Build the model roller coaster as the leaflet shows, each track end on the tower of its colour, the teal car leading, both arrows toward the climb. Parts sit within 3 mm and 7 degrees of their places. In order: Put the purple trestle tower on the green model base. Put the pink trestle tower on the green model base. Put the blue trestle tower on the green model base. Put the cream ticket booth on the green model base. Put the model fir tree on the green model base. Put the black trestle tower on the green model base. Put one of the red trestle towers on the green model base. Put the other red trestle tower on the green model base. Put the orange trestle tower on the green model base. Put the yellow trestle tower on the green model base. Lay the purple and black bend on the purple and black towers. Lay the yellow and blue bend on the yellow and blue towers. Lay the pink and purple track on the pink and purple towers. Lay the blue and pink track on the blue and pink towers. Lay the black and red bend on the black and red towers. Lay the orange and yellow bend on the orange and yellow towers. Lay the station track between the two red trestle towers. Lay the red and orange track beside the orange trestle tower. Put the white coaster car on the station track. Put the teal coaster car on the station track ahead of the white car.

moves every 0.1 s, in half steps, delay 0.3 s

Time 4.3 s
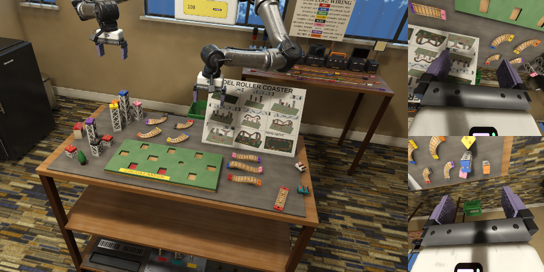C536 R408612538500600500402500518094e363578605 L513633488500600500402500518094e588593519

hold
B500495500
B500482500
B500465500
B500453500
B500449500
B499456500
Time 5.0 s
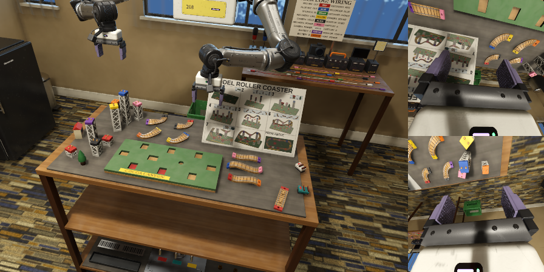C536 R403612539500600500402500518094e356578606 L507633489500600500402500518094e582593520

B499470500
B500487499
B501498493
B500502483
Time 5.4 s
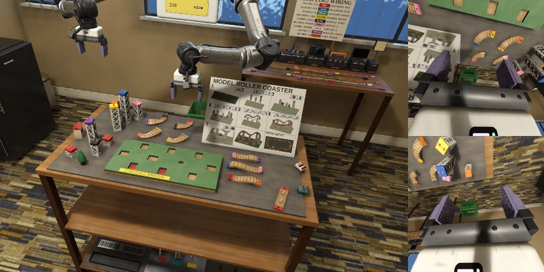C536 R383611544500600500402500518094e339578610 L488634493500600500402500518094e564593524

B500502471
B500501459
B500500448
B500499439
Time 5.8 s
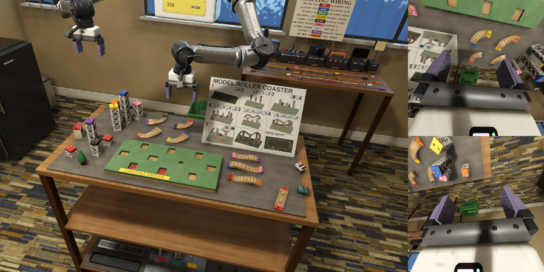C536 R381612548500600500403500523094e338578616 L483633493500600500403500523094e559593520

B500499432
B500500426
B500500421
B500500419
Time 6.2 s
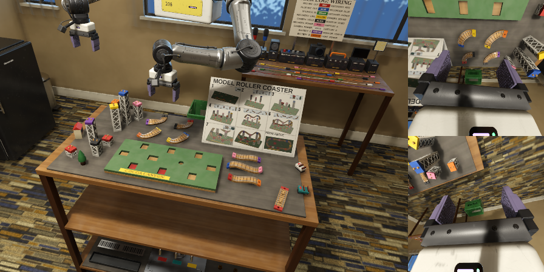C536 R369612566500600500408500539094e339578641 L461633495500600500408500539094e541593509

B500500418
B500500418
B500500421
B500500426
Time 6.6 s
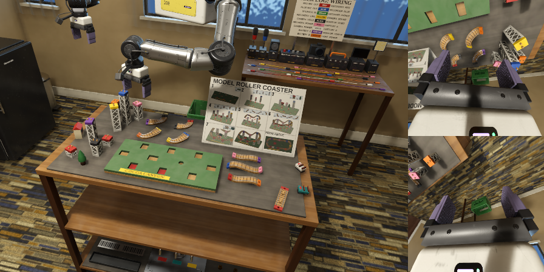C536 R359612598500600500421500561094e347578674 L429633506500600500421500561094e514593500

B500500433
B500500441
B500500449
B500500460
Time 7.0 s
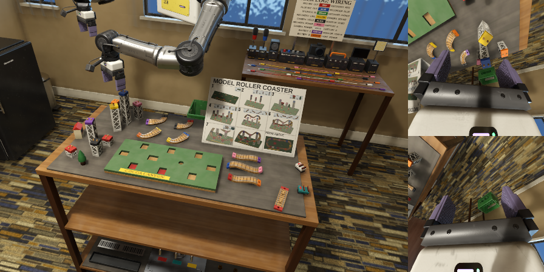C536 R357612622500600500433500575094e362578703 L408633518500600500434500575094e487593496

B500500471
B500500483
hold
hold
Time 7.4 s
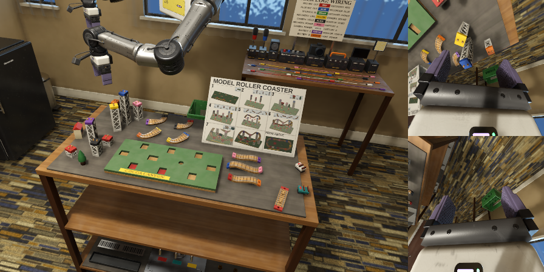C536 R358612638500600500444500583094e372578717 L396633529500600500444500583094e471593497

hold
hold
hold
hold
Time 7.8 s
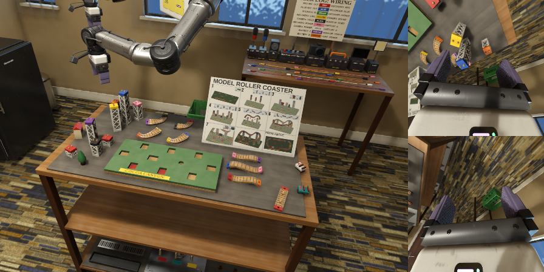C536 R358612639500600500444500583094e373578718 L395633529500600500444500583094e470593497

R500504500
R500510500e500510500 L500498500e498506499
R500516500e500518500 Le497510497
R500522500e500524500 Le497514495
R500526500e500526500 Le495516493
R500530500e500532500 Le494520495
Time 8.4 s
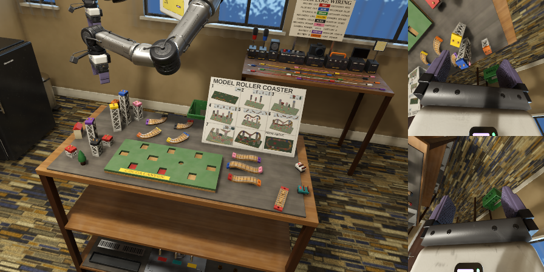C536 R358614639500600500444500583094e373580718 L395633529500600500444500583094e470594497

R500534500e500536500 Le494522495
R500538500e500538500 Le494522495
R500542500e500540500 Le492524493
R500544500e500542500 Le492524493
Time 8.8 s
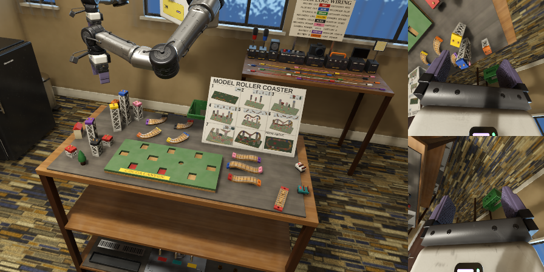C536 R358620639500600500444500583094e373586718 L395633529500600500444500583094e469598496

R500544500e500544500 Le491526495
R500544500e500544500 Le491524495
R500544500e500544500 Le491524495
R500544500e500544500 Le491524495
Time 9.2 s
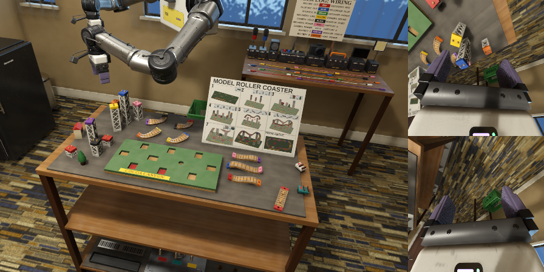C536 R358629639500600500444500583094e373595718 L395633529500600500444500583094e467603494

R500544500e500544500 Le490524497
R500540500e500542500 Le490524497
R500536500e500540500 Le490524497
R500530500e500534500 Le491520498
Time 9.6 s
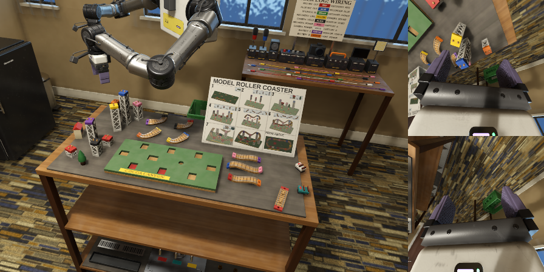C536 R358638639500600500444500583094e373604718 L395633529500600500444500583094e465608493

R500526500e500528500 L500502500e493516499
R500522500e500522500 Le494512498
R500520500e500518500
R500512500e500510500
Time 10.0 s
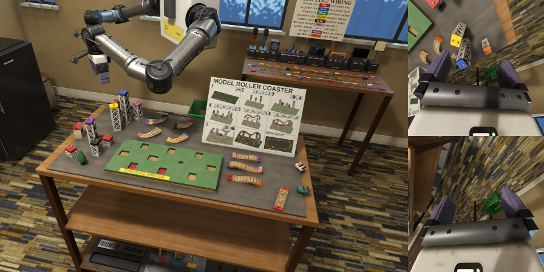C536 R358645639500600500444500583094e373611718 L395633529500600500444500583094e464612493

hold
R500502500
hold
hold
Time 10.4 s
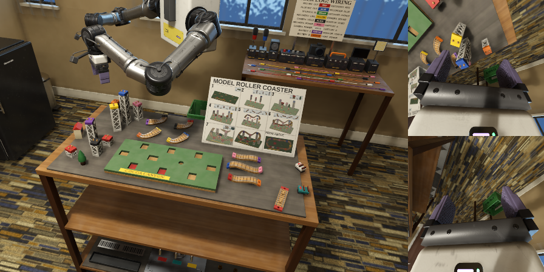C536 R358647639500600500444500583094e373613718 L395633529500600500444500583094e463614493

L498504493500494500500
L497510482503486500460e509490489
L494520464506472500460e521478479
L492526445508458499460e529470472
L489534427513444498500e532478475
L486540415514436496500e530498484
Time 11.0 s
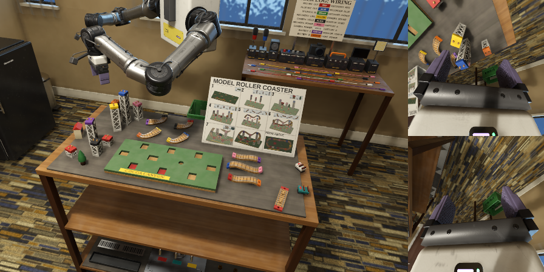C536 R358648639500600500444500583094e373613718 L395635527500600501439499579094e465612491

L485544410515432495464e522512493
L485544413514434493500
L487540417512438492500
L490538426511444491500
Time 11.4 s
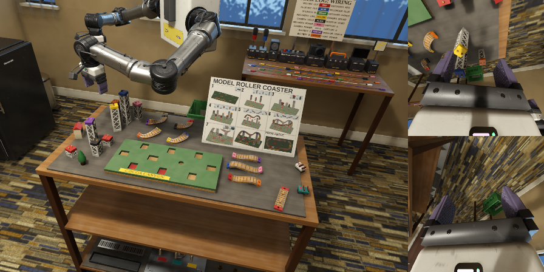C536 R358648639500600500444500583094e373613718 L392642511500599510412495548071e471610487

L492532445508458494500
L493526465505472497500
L496518483501486498500
L498512496
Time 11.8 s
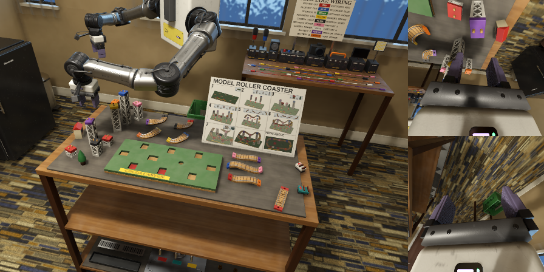C536 R358647639500600500444500583094e373613718 L390650495500598519400499507048e471613488

hold
hold
L500500500
hold
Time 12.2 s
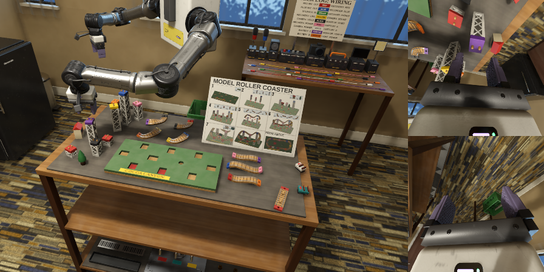C536 R358647639500600500444500583094e373613718 L389654492500598521400500497048e471614489

hold
L496506499500498500500
L492514501502496501500
L493528502
L499538502
L501542498
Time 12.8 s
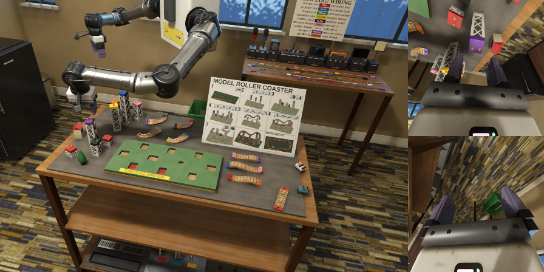C536 R358648639500600500444500583094e373613718 L389654492499598521400500497048e470614489

L501540498500500500489
L500532500
L499522502
L500512500
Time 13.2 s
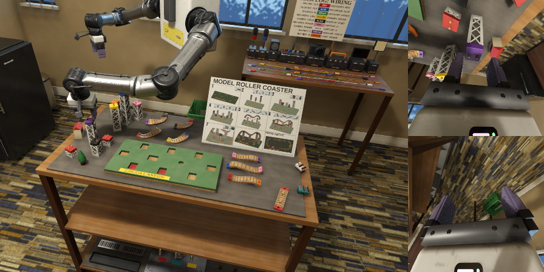C536 R358648639500600500444500583094e373613718 L388662492499598521400500496048e470618491

hold
hold
L500500500500500500463
hold
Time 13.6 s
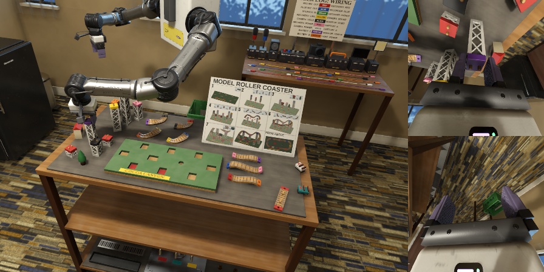C536 R358647639500600500444500583094e373613718 L388666492499598521400499496037e470619491

hold
hold
hold
hold
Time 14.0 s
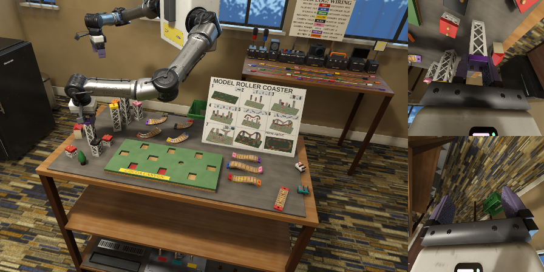C536 R358648639500600500444500583094e373613718 L388666492499598521400499496030e470619491

L500490500
L500476500
L503450500
L510432498e508468481
L529424493500504500500
L553434490498506499500
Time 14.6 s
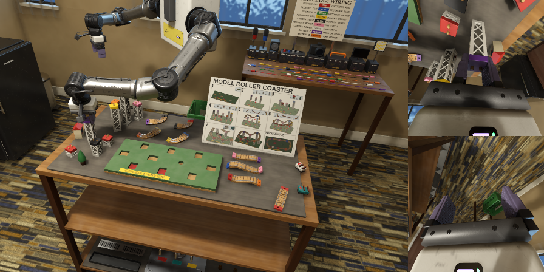C536 R358648639500600500444500583094e373613718 L388663492499598521400499496029e470617490

L583462489498510499500
L604490486501512498500
L616512484501514498500
L621520482501514498500
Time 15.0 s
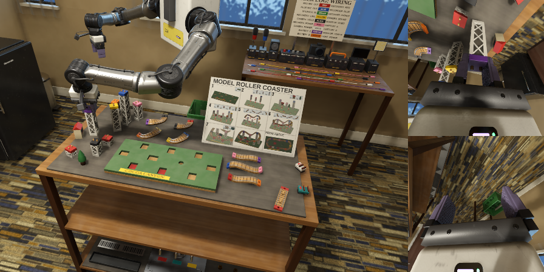C536 R358647639500600500444500583094e373613718 L396649491499598520400499499029e480612484

L621524482501514498500
L619524484501514498500
L611524484500514500500
L597524485500512500500
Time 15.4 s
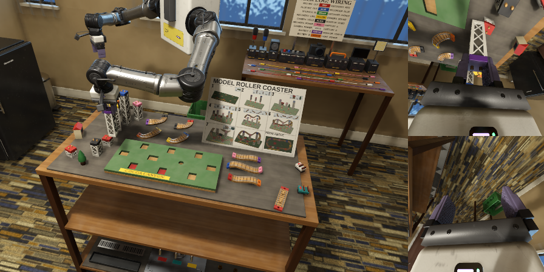C536 R358647639500600500444500583094e373613718 L419651488501598520400500508029e503612479

L570526489501508498500
L544524495501506498500
L520518498
L507512498
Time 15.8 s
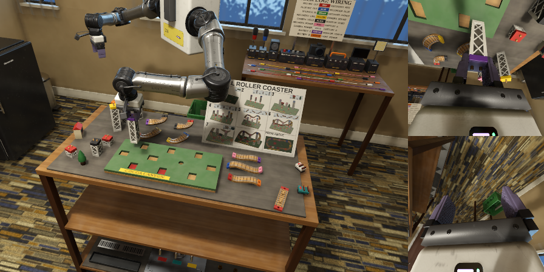C536 R358648639500600500444500583094e373613718 L441656485503598520402500517029e522609479

hold
hold
hold
hold
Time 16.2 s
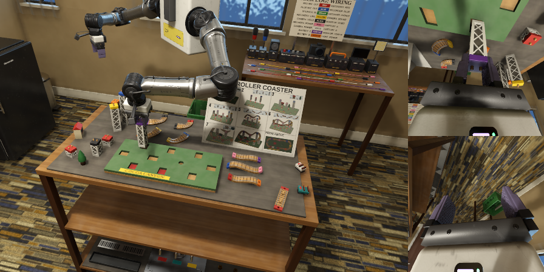C536 R358648639500600500444500583094e373613718 L445659484504598521402500519029e525609479

hold
L495494503e497492497
L488486508504496501500
L469478518512490505500
L447474531519484506500
L421470549528480508500
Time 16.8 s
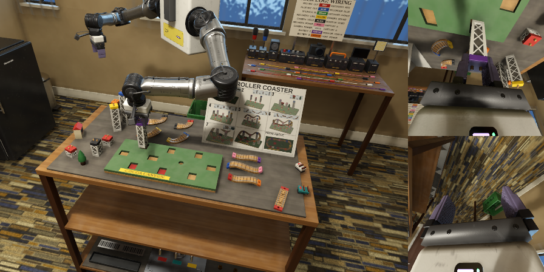C536 R358647639500600500444500583094e373613718 L444658485504598521402500519029e524608479

L405470558535474509500
L396472563540472508500
L396474563542472507500
L396480563543474505500
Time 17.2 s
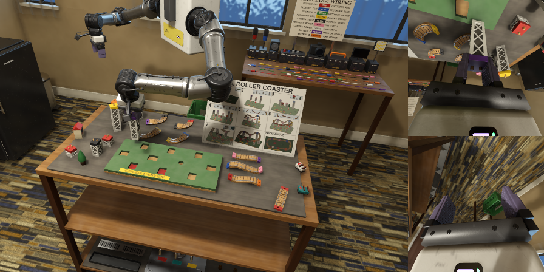C536 R358648639500600500444500583094e373613718 L432653492496593536400493507029e513612479

L396486563543474502500
L400500562541476501500
L405516558540480500500
L423540547534484500500e440542536
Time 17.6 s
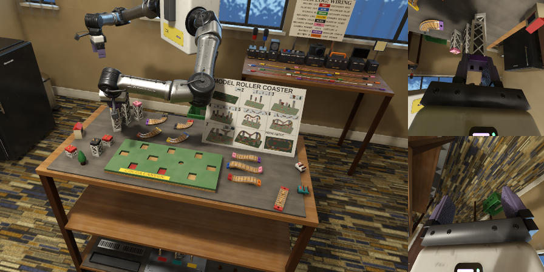C536 R358648639500600500444500583094e373613718 L410648505483578560402491484029e497620483

L440554536527488499500
L465556520517492499500
L482548511508496499500
L495532503
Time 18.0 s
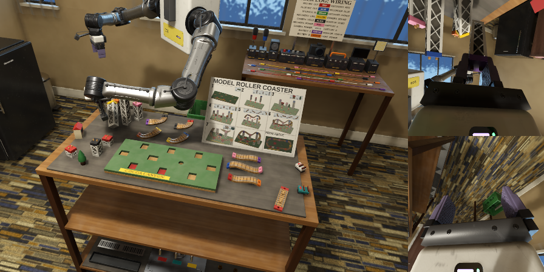C536 R358648639500600500444500583094e373614718 L392653516475560576405498470029e484629491

L500518500
L500508497
hold
L500500500
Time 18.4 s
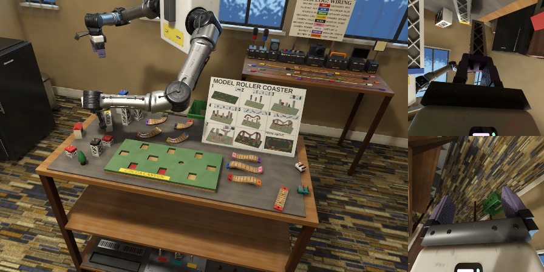C536 R358647639500600500444500583094e373614718 L388661518473555579405500467029e482632494

hold
hold
hold
L500500500500500500511
hold
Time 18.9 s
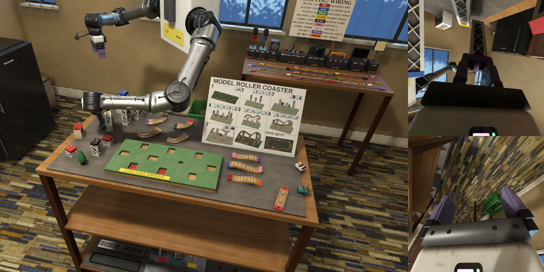C536 R358648639500600500444500583094e373614718 L388662518473556578405500468029e482632494

hold
hold
hold
hold
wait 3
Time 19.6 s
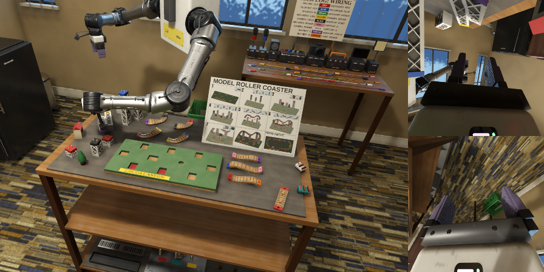C536 R358648639500600500444500583094e373614718 L388662518473556579405500468040e482632494

L500494500496498499500
L500488500491498498508
L500474497481500494500
L501464496474500491500
